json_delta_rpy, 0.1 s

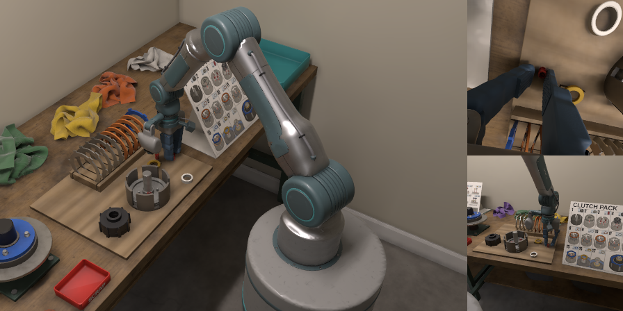R 597 -13 30, -1 0 -100, -28 96 0, 19. Base. Camera -407 745 1108, 52 -55 -65, -69 -72 5

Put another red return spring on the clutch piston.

{"arm": {"position": {"x": 0.2, "y": -0.6, "z": -0.6}}}
